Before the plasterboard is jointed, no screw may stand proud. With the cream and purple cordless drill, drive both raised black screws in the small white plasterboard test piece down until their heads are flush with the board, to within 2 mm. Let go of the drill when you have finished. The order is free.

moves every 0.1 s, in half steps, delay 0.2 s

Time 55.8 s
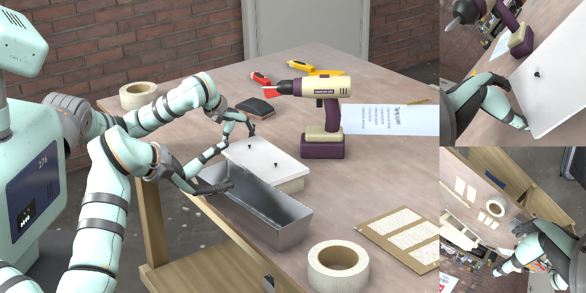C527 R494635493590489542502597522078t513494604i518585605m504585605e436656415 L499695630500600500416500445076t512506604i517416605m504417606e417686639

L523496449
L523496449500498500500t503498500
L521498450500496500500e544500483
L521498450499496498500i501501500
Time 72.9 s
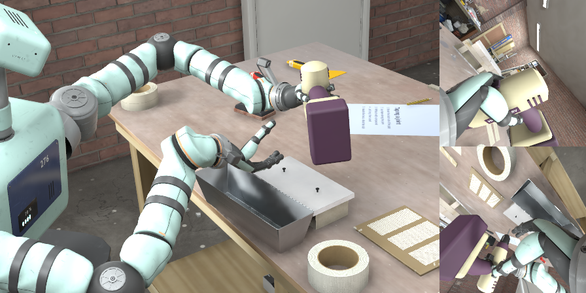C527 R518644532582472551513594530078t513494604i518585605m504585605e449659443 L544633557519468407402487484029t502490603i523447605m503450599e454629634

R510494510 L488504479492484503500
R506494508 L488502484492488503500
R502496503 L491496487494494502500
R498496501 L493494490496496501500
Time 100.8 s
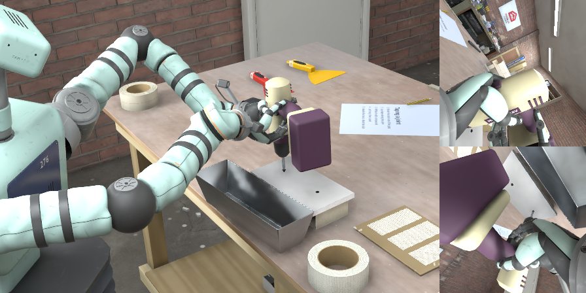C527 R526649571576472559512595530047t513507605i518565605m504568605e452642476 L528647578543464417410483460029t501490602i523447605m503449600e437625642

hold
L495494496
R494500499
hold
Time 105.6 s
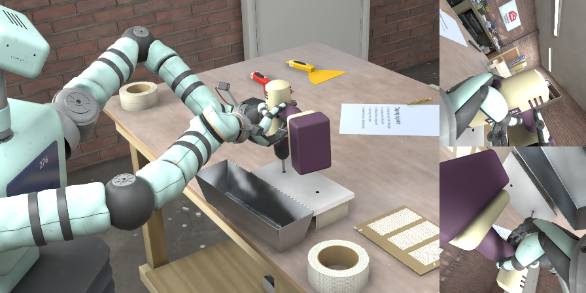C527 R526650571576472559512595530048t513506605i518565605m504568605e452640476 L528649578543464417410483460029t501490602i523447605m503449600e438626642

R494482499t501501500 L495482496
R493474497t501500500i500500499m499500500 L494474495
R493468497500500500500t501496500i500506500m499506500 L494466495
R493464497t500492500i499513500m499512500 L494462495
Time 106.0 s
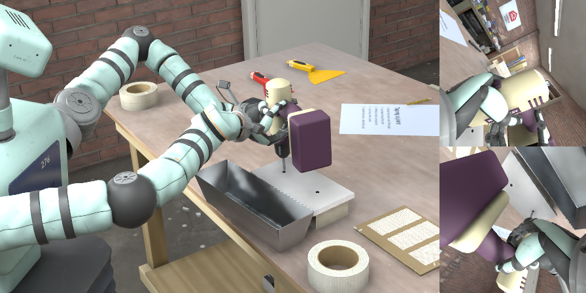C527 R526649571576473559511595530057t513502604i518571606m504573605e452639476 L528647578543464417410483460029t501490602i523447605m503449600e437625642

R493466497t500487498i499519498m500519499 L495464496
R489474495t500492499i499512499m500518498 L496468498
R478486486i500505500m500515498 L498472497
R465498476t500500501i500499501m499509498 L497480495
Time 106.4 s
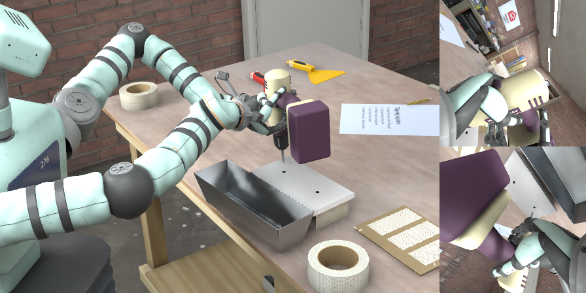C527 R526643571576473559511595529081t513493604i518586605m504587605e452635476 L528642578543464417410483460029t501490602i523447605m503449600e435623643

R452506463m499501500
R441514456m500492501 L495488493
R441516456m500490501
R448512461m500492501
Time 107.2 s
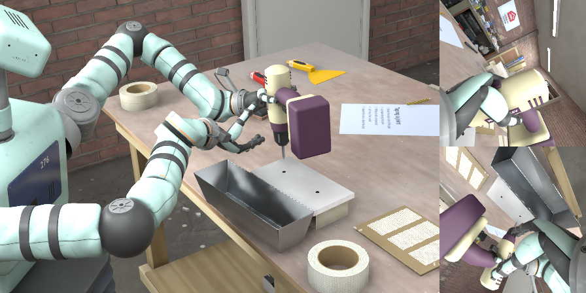C527 R509647558576473559511595530081t513492604i518587605m503588605e454640457 L528640577543464417410483460029t501490602i523447605m503449600e434622643

R495496496
hold
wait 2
R481492484502502499500 L492484506503498500500
R468486469502504499500e497510475 L487478519510496503500
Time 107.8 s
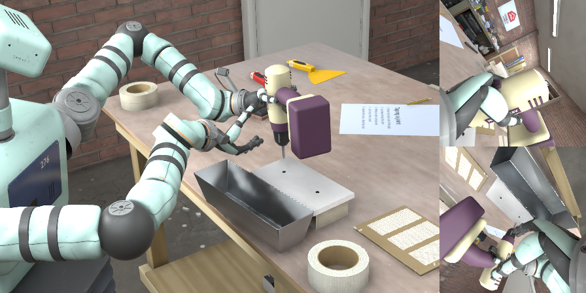C527 R509648557576473559511595529081t513491604i518587605m503587605e454640456 L528640578543464417410483460029t501490602i523447605m503449600e434622643

R455480451500508500500 L480472531519494506500
R446478435500512500500 L479468540526494509500
R453478423500512500500 L481466546527494510500e443478506
R466478418500512500500 L483464549527494510500
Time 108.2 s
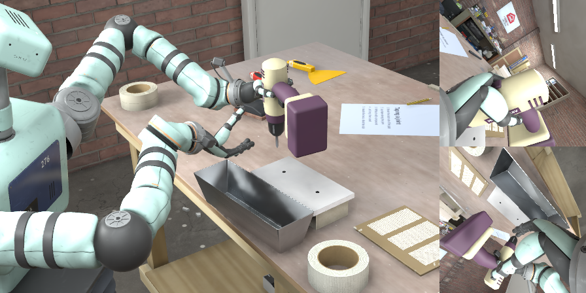C527 R502645549579473556512595529081t513491604i518587605m503587605e453641450 L526638583547478415412485455029t501490602i523447605m503449600e428618644

R474480415500514500500 L486466549527494510500
R476482414500514500500 L488468548525494511500
R477480413500514500500 L490466549527494513500
R479480412502514499500 L492466550528494515500
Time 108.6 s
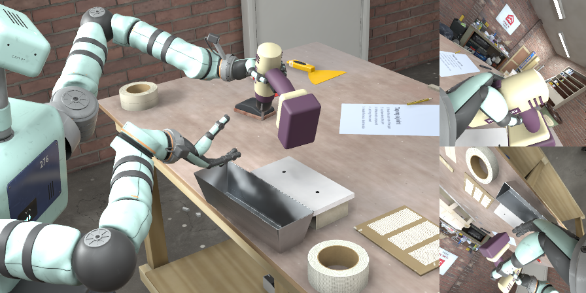C527 R496642531584473548515595528081t513491604i518587605m503587605e450639436 L523633595552504414415488448029t501490602i523447605m503449600e414612644

R482482412502512499500e465498437 L493468549527496513500
R485482410500512500500e459498436 L497468551527496513500
R490484411500514500500 L500468552526496516500e503478488
R495486410500514500500 L503470552526496516500e511478487
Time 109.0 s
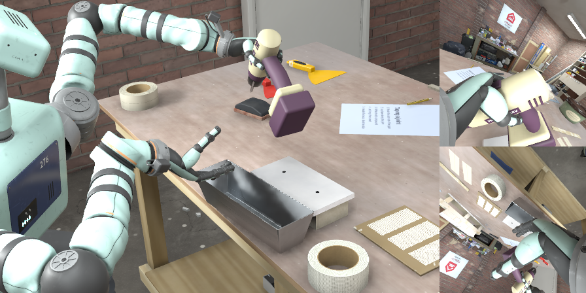C527 R492638512588473540518595527081t513491604i518587605m503587605e442637421 L522629607552530420418491443029t501490602i523447605m503449600e408608642

R499486410500512500500 L504472551528496515500e521492495
R502486410500512500500 L508472553529496516500e529500499
R506486412499512498500 L514474551527496517500e540506501
R511490416500512500500 L519476548527496517500e551516503
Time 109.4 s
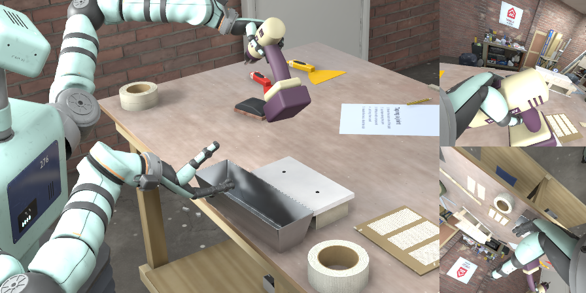C527 R493636492591473531520595524081t513491604i518587605m503587605e431635407 L524626620549554431421494439029t502490603i523447605m503449600e409604640

R511492433502508499500 L524478544529498516500e561526506
R506494457502506499500 L530484542529500516500e573542509
R501494477500504500500 L535488539529500516500e590566509
L542498534528500515500
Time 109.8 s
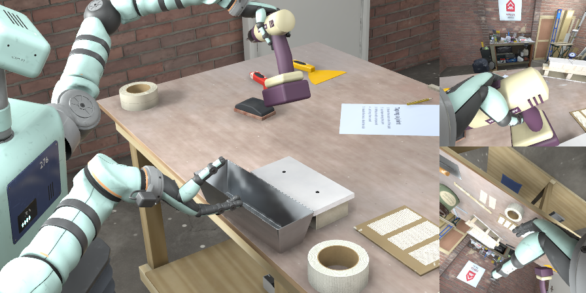C527 R496634475593473524522595523081t513491604i518587605m503587605e418634397 L531623632539576448422497437029t504490603i523447605m503450600e422609641

L558518515527502513500
L572534490528504512500
L575540471529506509500
L568540464527508507500
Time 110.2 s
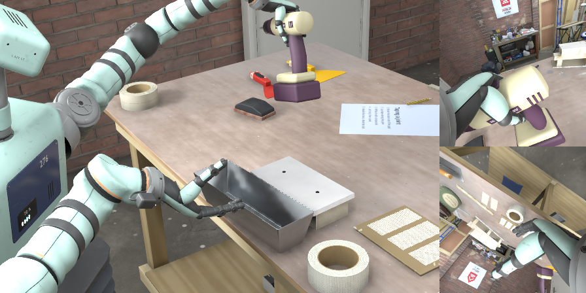C527 R496634475593473524522595522081t513491604i518587605m503587605e418634397 L542628638530588463421500438029t507491603i523447605m503452599e440623640

L556548468528512505500
L547564473527516500500
L536576482522514499500
L522578487513510498500
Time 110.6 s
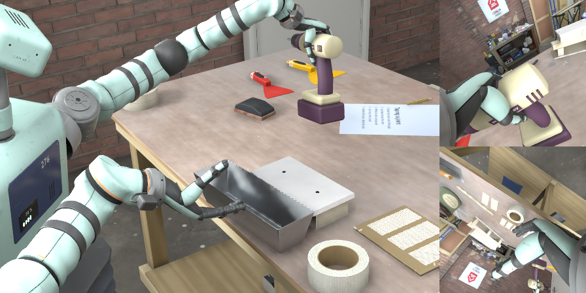C527 R497634474593473523522595523081t513491604i518587605m503587605e417633397 L557642633522595479417508445028t510491604i523447605m504454598e458632631

L509556489
L497526490503502498500
L491500491
hold
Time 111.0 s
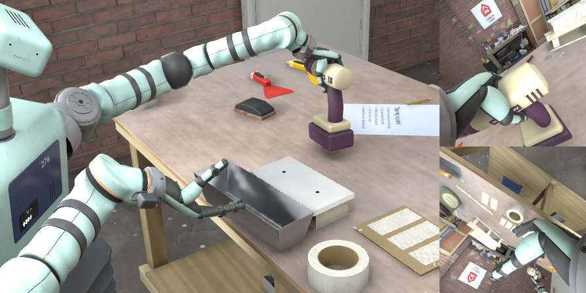C527 R497634475593473524522595523081t513491604i518587605m503587605e418633397 L563659632522596485414512451028t511491604i523447605m504455598e460640630

hold
hold
hold
hold
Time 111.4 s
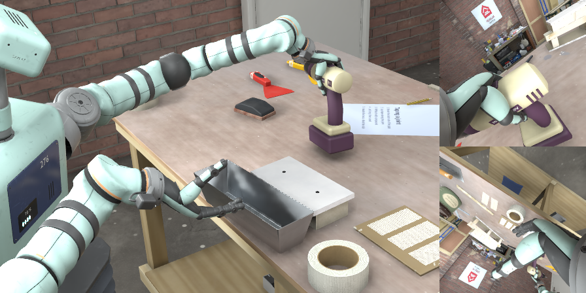C527 R496634474593473524522595523081t513491604i518587605m503587605e417633397 L562660632523596486414513451028t511491604i523447605m504455598e459641630

L493494497506500501500
L493500497510500503500
L492504499512500503500
L492504499510500503500
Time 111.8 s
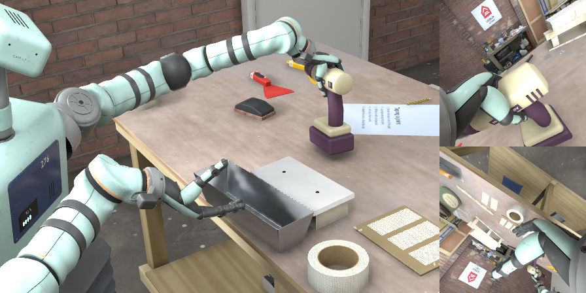C527 R496634474593473524522595523081t513491604i518587605m503587605e418633397 L562662632522597488414514451028t511491604i523447605m504455598e459641630

L493502497507500503500
L493500497
L493496497503500500500
L492494496504500502500
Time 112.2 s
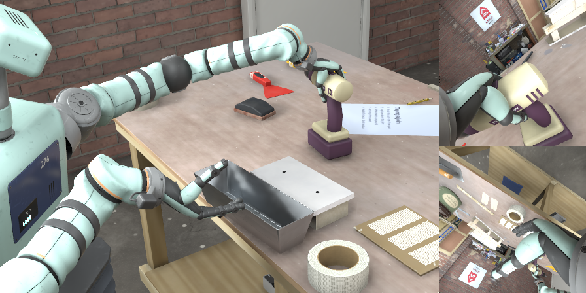C527 R496634474593473524522595523081t513491604i518587605m503587605e418633397 L562665632520598494413515452028t511491604i523447605m504455598e459642630

hold
L493492497
hold
hold
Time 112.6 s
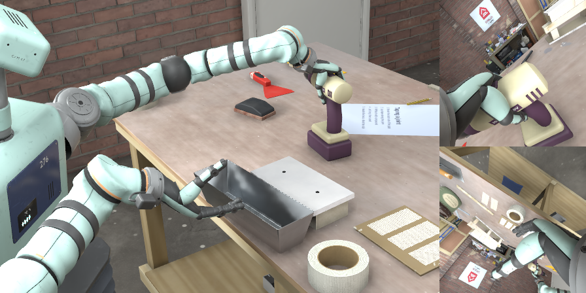C527 R496634474593473523522595523081t513491604i518587605m503587605e418633397 L562666632520598495413515452027t511491604i523447605m504455598e460643630

L498500497504500499500t504473494i497512497m501510493
Lt501491499i499504499m500504497
Lt500501500i500499500m500499500
L497498495m501498500
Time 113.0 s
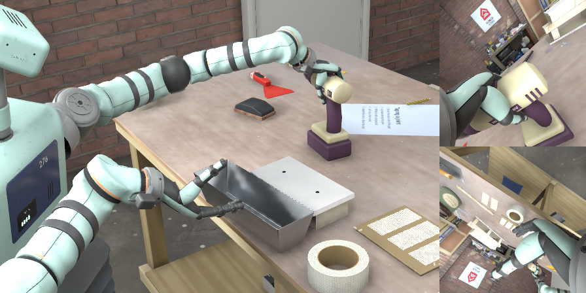C527 R496634474593473524522595523081t513491604i518587605m503587605e418634397 L562666632521598496414516452028t511491604i523446605m503455598e459643630

L497498495t501502500i500499500m500498500
Lt501502500m500498500
Lt501504500i500494500m500492502
Lt502507500i499485500m500480505
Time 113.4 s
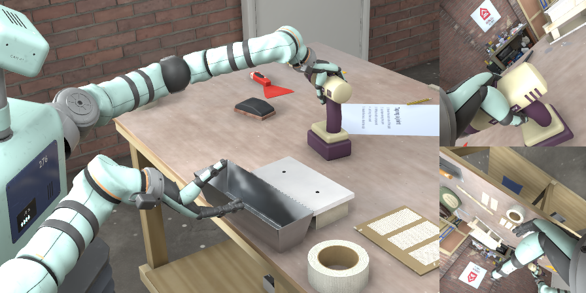C527 R496634474593473524522595523081t513491604i518587605m503587605e418634397 L562666633520598496413516453033t511493604i523443605m503452599e460643630

Lt502512500i497477499m500471505
L496496498t503515499i496475498m500473503
L496492501t502520495i496484499m500478501
L496484501t502518494i497492500m500485501
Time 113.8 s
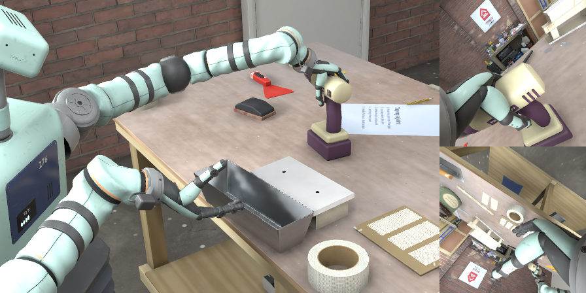C527 R496634474593473523522595523081t513491604i518587605m503587605e418634397 L562666632520598496413516453063t512503604i522425605m503430605e460643630

L492470499t500506498i498496500
L487456499t499497501m500496500
L484438502t499492503e502470499
L481422501t499493503
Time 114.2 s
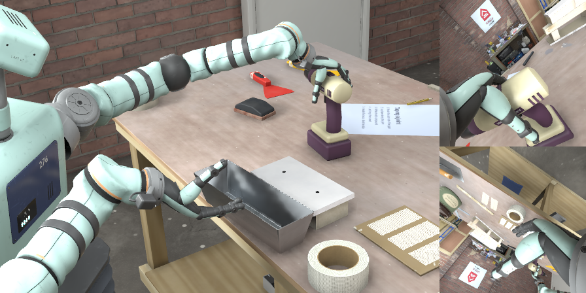C527 R496634474593473524522595523081t513491604i518587605m503587605e418634397 L561662632520598496413516453080t514519600i518411604m503411606e460642630

L481418501
L483424500
L486440500
L490458500
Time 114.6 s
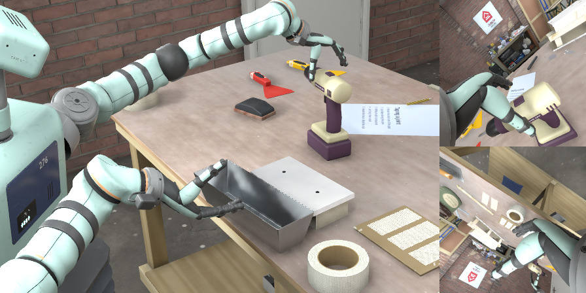C527 R496634474593473523522595523081t513491604i518587605m503587605e418634397 L558647633520598496413516453080t513512603i518411604m503410605e459635630

L494478499
L496490498
hold
hold
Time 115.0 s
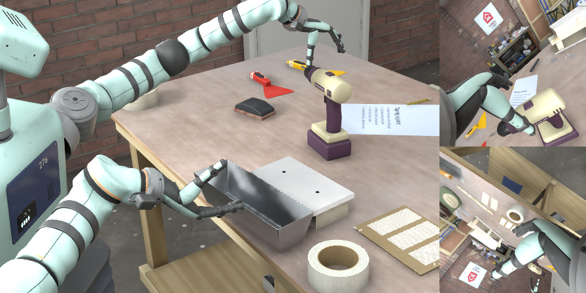C527 R496634474593473523522595523081t513491604i518587605m503587605e418634397 L557639633520598496413516453080t513511603i518411604m503410605e460632629

hold
hold
L497498500
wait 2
L498496497
hold
L496496498
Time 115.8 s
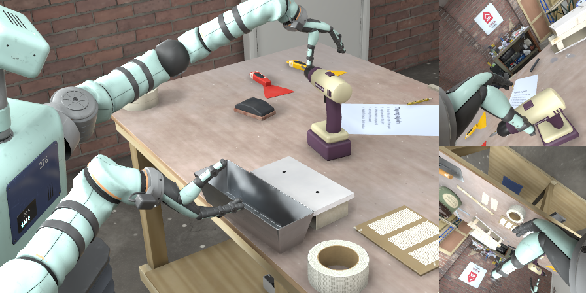C527 R496634474593473523522595523081t513491604i518587605m503587605e418634397 L557640633520598496413516453080t513511603i518411604m503410605e460632629

L497498485502502499500t500496501i500505501m500505500
L496502461508502497500
L498506435512502496500m500505500
L499512412515502494500t500497501i500501500m501500500
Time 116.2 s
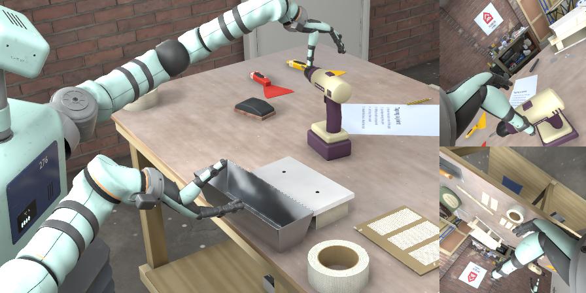C527 R496634474593473523522595523081t513491604i518587605m503587605e418634397 L557640632520598497413517453080t513510603i518412605m503411605e460632629

L498520398515502494500t500492501i500504501m500501500
L497524396512502496500t500498500i500501500m500501500
L497528399510502500500t500494501i500504501m500502500
L496532402507500503500t500502500i500499500
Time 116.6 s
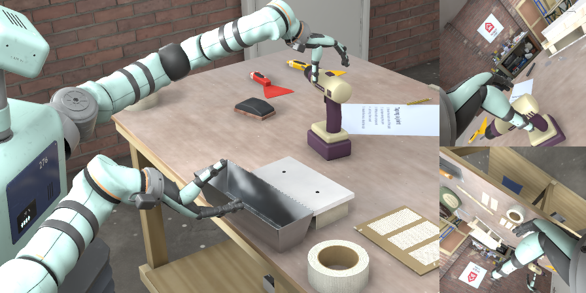C527 R496634474593473523522595523081t513491604i518587605m503587605e418634397 L557644614524597507413525457077t513505605i517416605m504415605e462635628

L496534405t500502500
L494538406501500504500
L494542409500498507500
L494544409499498508500
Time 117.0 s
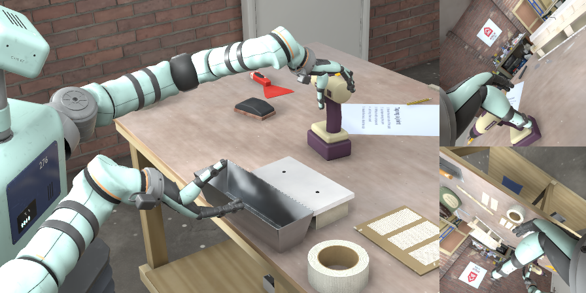C527 R496634474593473523522595523081t513491604i518587605m503587605e418634397 L557651593524596513413527458073t513503605i517418606m503417605e469639620

L493546411496498508500e531518441
L492548413494498509500e527516441
L491550415493496510500
L491552415491496511500
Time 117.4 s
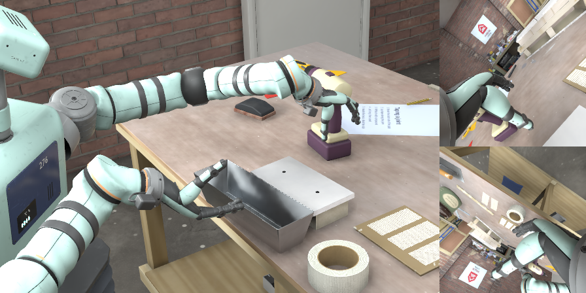C527 R496634474593473523522595523081t513491604i518587605m503587605e418634397 L556662572518598512412521457075t513504605i517417606m503417605e476644608

L492554417490496514500
L491556418489496515500
L490548431489498513500
L493534453491498509500
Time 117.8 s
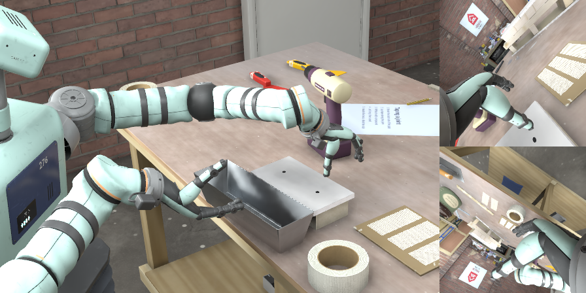C527 R496634474593473523522595523081t513491604i518587605m503587605e418634397 L555675553508599506412510453075t513504605i517417606m503417605e481649594

L494518475493498505500
L496504491
hold
hold
